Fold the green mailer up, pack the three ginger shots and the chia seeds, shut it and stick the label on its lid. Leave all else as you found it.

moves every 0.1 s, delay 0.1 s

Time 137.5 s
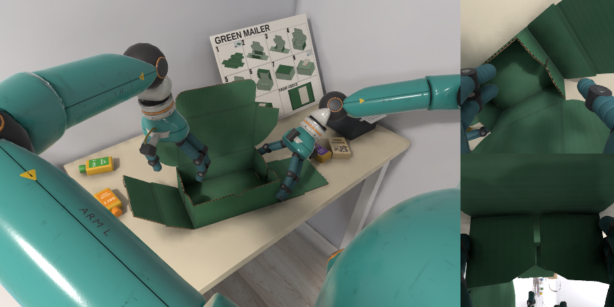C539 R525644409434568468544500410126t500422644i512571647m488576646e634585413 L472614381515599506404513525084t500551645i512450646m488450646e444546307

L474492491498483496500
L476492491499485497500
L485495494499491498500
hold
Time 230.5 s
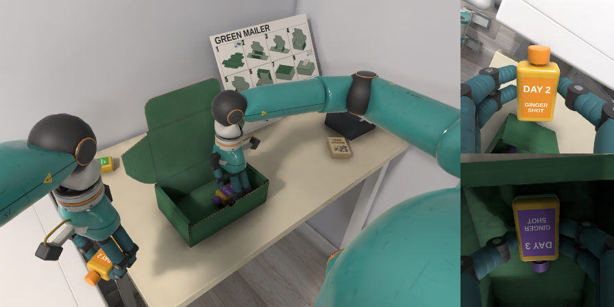C539 R501646396500600500562500421037t500474645i512527646m488528646e572588415 L450618329498600500409499540037t500527645i512473646m488473646e432551258

R500504500t500506498i500495499m500495499
Rt500501500i500500501m500500501
Rt500498500i500501500m500501500
Rt500497500i500503500m500503500
Rt500496500i500503500m500504500
Ri500503500
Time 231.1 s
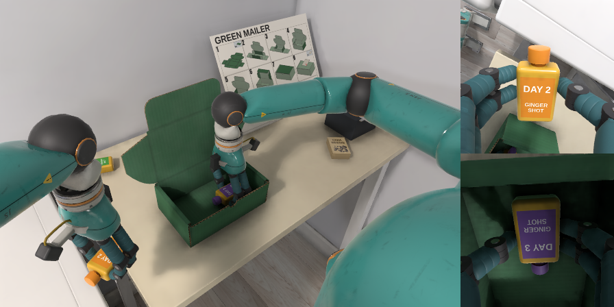C539 R501647396500600500562500421040t500472645i512529647m488529647e572589415 L450618329499600500409499540037t500527645i512473646m488473646e432551258

Rt500497500m500501500
hold
Rt500498500
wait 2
R502479498
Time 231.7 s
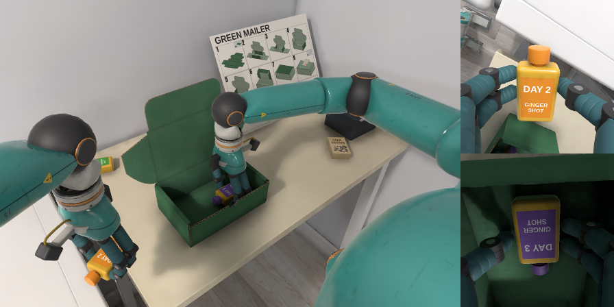C539 R501647396500600500562500421048t500467645i512532647m488532647e572589415 L450618329499600500409499540037t500527645i512473646m488473646e432551258

R503459496
R505452496
R508457496
R513466500500493500500
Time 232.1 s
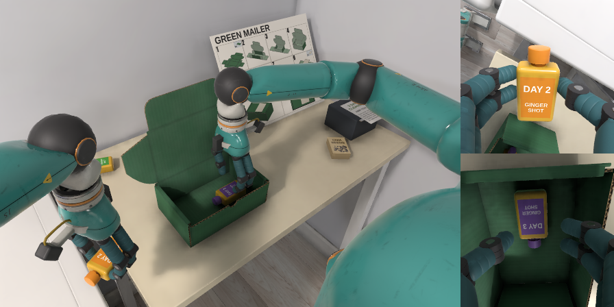C539 R503631395500600500562500421048t500467645i512532647m488532647e573582416 L450618329499600500409499540037t500527645i512473646m488473646e432551258

R518476504499486499500
R521482507499483499500
R520485507500484500500
R514492505500490500500
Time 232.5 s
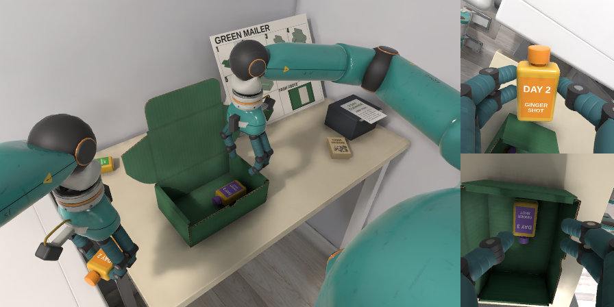C539 R510620397500600500576500435048t500467645i512532647m488532647e579576418 L450618329499600500409499540037t500527645i512473646m488473646e432551258

hold
R500500500
hold
hold
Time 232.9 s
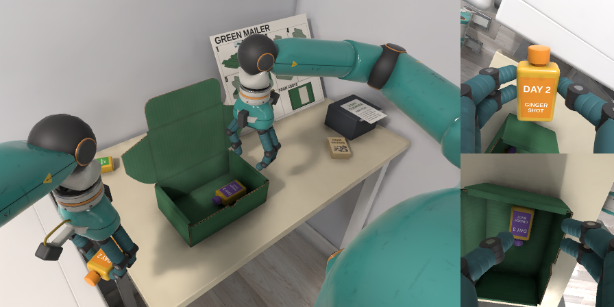C539 R513619397500600500580500440048t500467645i512532647m488532647e582575419 L450618329499600500409499540037t500527645i512473646m488473646e432551258

hold
B500500496
B500500486
B500500472
B500500457
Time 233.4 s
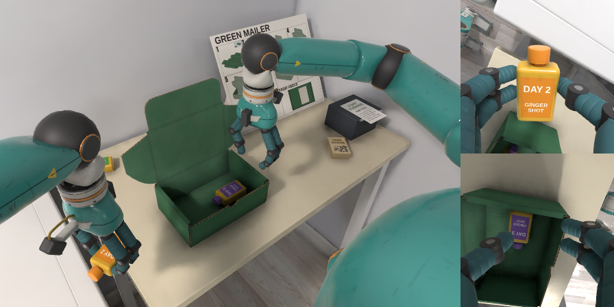C539 R516619399500600500578500437048t500467645i512532647m488532647e584575418 L451618332499600500410499543037t500527645i512473646m488473646e431551260

B500500445
B500500436
B500500430
B500500428
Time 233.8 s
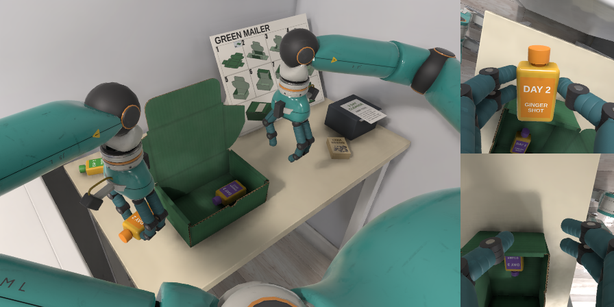C539 R536619406500600500566500425048t500467645i512532647m488532647e605575414 L461618352499600500418499558037t500527645i512473646m488473646e429551282

B500500430
L500500500501500500500 B500500435
B500500443
B500500454
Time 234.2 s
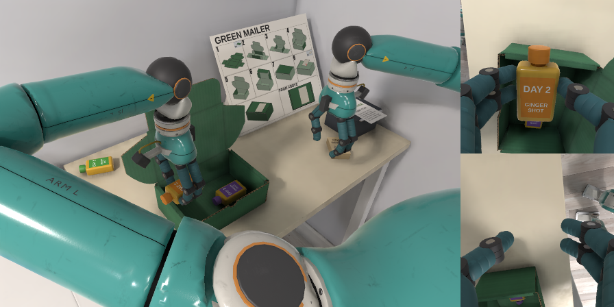C539 R561619410500600500549500413048t500467645i512532647m488532647e631575403 L477618372498600501432499573037t500527645i512473646m488473646e431551311

B500500468
B500500483
hold
hold
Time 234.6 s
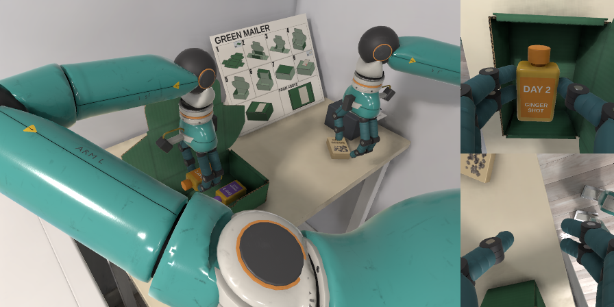C539 R572619410500600500542500409048t500467645i512532647m488532647e643575396 L485618379499600501438498579037t500527645i512473646m488473646e434551325

hold
hold
hold
R502503508500492500500t500492500i500508500m500509500 L498520502500499499500
R505505516500484500500t500489500i500511500m500511500 L495541503499499499500
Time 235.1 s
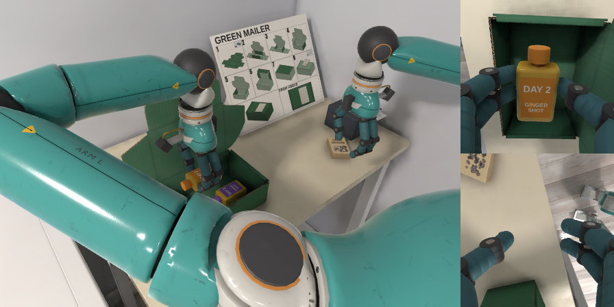C539 R571619410500600500542500409048t500467645i512532647m488532647e643575396 L484618379499600501438498579037t500527645i512473646m488473646e434551325

R506507519500482500500 L495550504
R506506519500482500500 L496546505500500499500
R506506519500481500500 L498534503
R506506519501481500500 L499522501
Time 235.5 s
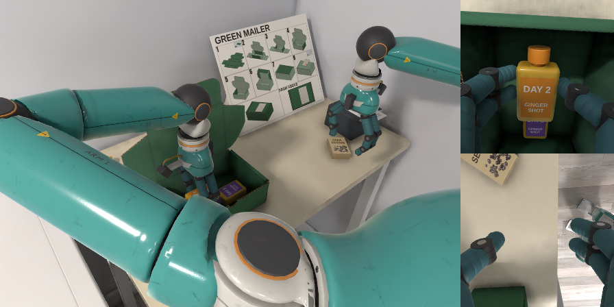C539 R573621417500600499561499421068t500457645i512542647m488542647e643576396 L483635381500600500438500578037t500527645i512473646m488473646e434558329

R506507518501481500500 L499516500e502502504
R506507518500481500500 L500515500e502503505
R506506519500482500500 L500508500
R505505519501482501500 L500502500
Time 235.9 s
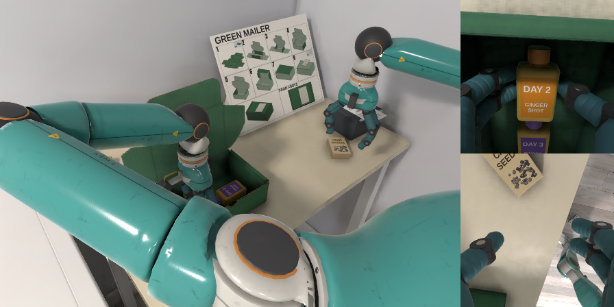C539 R576624426501600499583499444070t500456645i512543647m488543647e643577396 L482646381500600500438500578037t500527645i512473646m488473646e434560331

R506508518500481500500
R506506519500481500500
R506506520501481500500
R506506519501482500500
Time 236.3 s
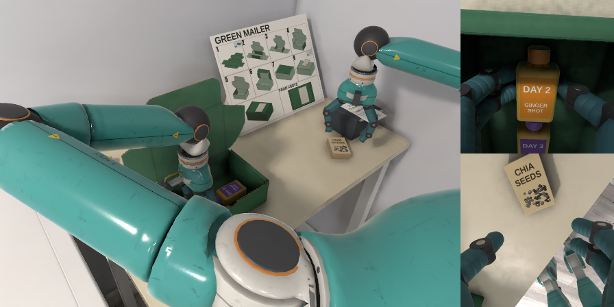C539 R578626433500600499594499466070t500456645i512543647m488543647e641578396 L482646381500600500438500578037t500527645i512473646m488473646e434561331

R505506519500482500500
R505506518500483500500
R503504511501489500500
hold
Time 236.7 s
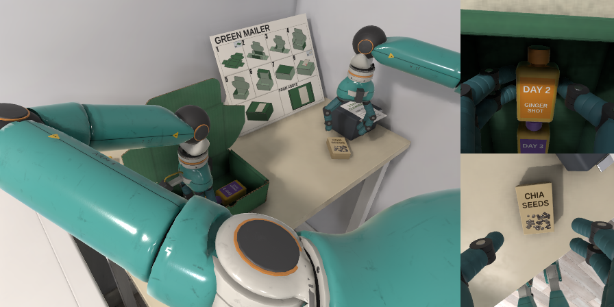C539 R581630442500600499600500496070t500456645i512543647m488543647e639578397 L482646381500600500438500578037t500527645i512473646m488473646e434561331

R500500500 Li500511497m500510498
R500500500500500500500
hold
R500502500 Lt500490498i500508498m500508499
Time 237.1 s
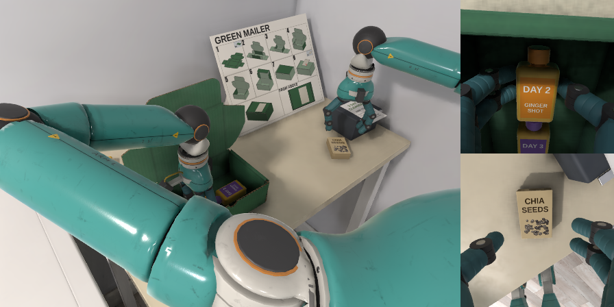C539 R581630443500600500600500500070t500456645i512543647m488543647e639578397 L482646381500600500438500578037t500527645i512473646m488473646e434561331

R500511500 Lt500497499i500503499m500503499
R499522500500501500500 Lt500501500i500499500m500499500
R499528500 Lt500502500i500498500m500498500
R499526501500501500500 Lt500503500i500497500m500497500
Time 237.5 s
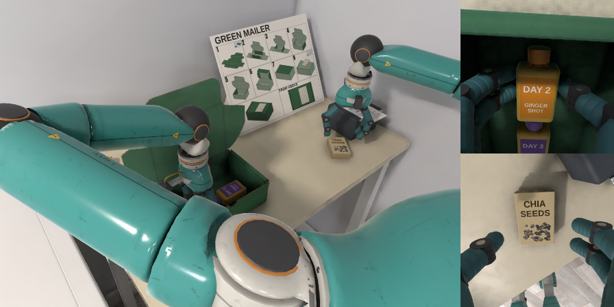C539 R581635443500600500600500499070t500456645i512543647m488543647e639581397 L482646381500600500438500578039t500528645i512472646m488472646e434561331

R500521500500501500500 Lt500503500i500496500m500496500
R500515500 Li500497500m500497500
R500513500 Lt500502500
R500511500 Lt500502500
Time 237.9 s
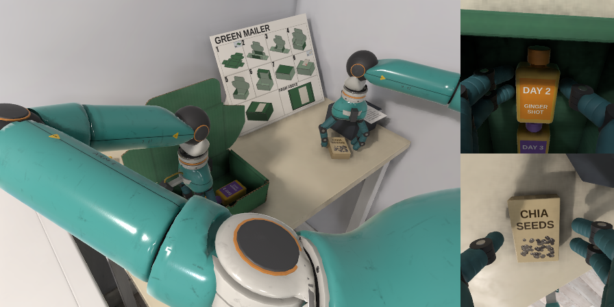C539 R581644443500600500600500498070t500456645i512543647m488543647e638585397 L482646381500600500438500578045t500531645i512469646m488469647e434561331

R500507500
hold
hold
hold
Rt500505500i500495500m500495500 L501479498
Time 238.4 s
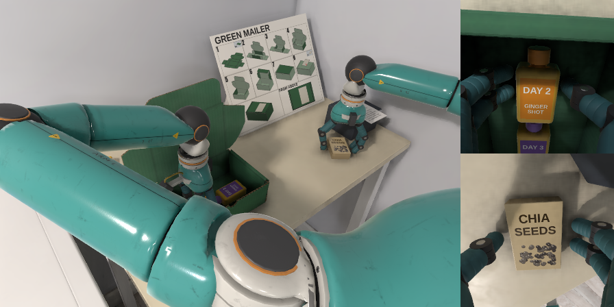C539 R581647443500600500600500498070t500456645i512543647m488543647e638587396 L482646381500600500438500578048t500533645i512468646m488468647e434561331

L503458495
Rt500505500i500495500m500495500 L503450493
Rt500505500i500495500m500495500 L499455489
Rt500505500i500495500m500495500 L487466483
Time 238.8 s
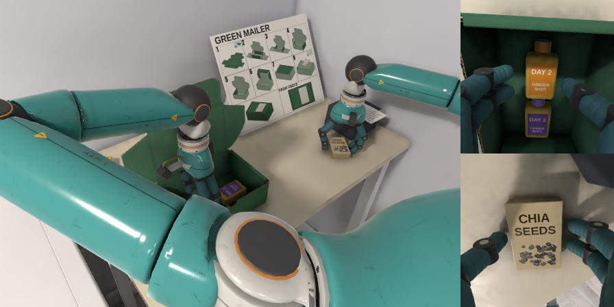C539 R581647443500600500600500498061t500460645i512539647m488538647e638587396 L483632379500600501438500578048t500533645i512468646m488468647e433556327

Rt500505500i500495500m500495500 L475478475499501500500
Rt500505500i500495500m500495500 L467485470499502500500
Rt500505500i500495500m500495500 L463489469500502500500
Rt500505500i500495500m500495500 L460492472500502501500
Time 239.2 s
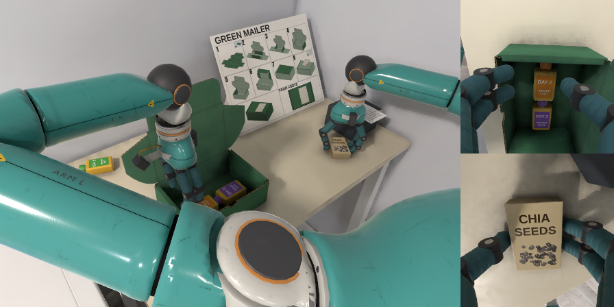C539 R581647443500600500600500498050t500466645i512533647m488533647e638587396 L474620369500600500439500579048t500533645i512468646m488468647e429552310

Rt500501500i500499500m500499500 L458493477500503501500
Rt500505499i500497499m500496499 L454495486501504501500
R500499500t500511497i500493498m500492498 L451498494503505502500e501505468
R500493500t500514497i500490498m500489498 L451501502504505503500
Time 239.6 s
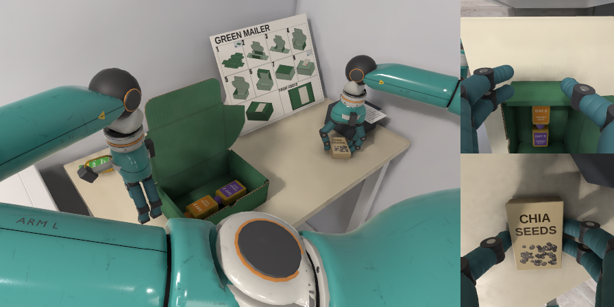C539 R581647443500600500600500498047t500467646i512531647m488532647e638587396 L456617359500600502442498582048t500533645i512468646m488468647e429552289

R500484500t500514497m500490498 L455501510504505503500
R499469500i500490498m500489498 L459503521503506503500
R499459499500501500500 L466505532503506503500
R497464495500506500500i500489498 L469506538504506503500
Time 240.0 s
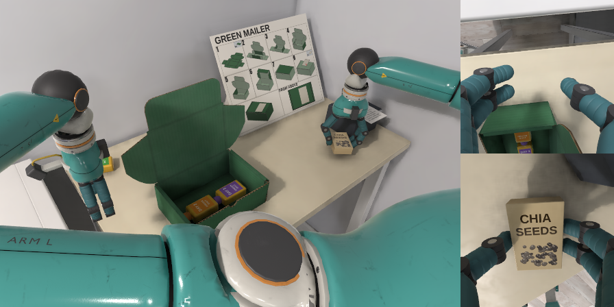C539 R581640443500600500600500498045t500469645i512531646m488531647e639584397 L436618362496600507449492586048t500533645i512468646m488468647e429554285

R495477491500512500500 L470506540504506502500
R492487488500516500500 L473507542504505502500
R491493487499518500500 L478508545504505502500
R491495486499518500500 L484509547502505501500
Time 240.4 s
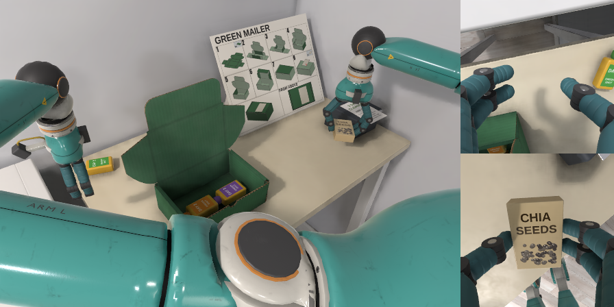C539 R579628440500600501598500483045t500469645i512531646m488531647e639578397 L422620379494599512457486589048t500533645i512468646m488468647e428554298

R491495486500518500500 L490509549501504501500
R491495486500518500500 L493511550501504501500e511507551
R492496486499518500500 L493511550501504500500e515509552
R491495485499518500500 L493510551501504500500e520512553
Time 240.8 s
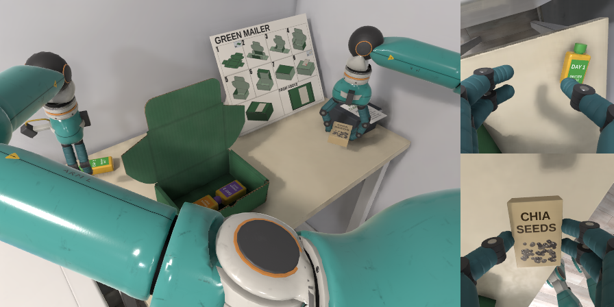C539 R575626434500600500590500456045t500469645i512531646m488531647e639578397 L415625399495599514464485592048t500533645i512468646m488468647e430557319

R491495485500519500500 L494511547500504501500
R491495486500518500500 L497506530
R491495486500518500500
R491495485500518500500
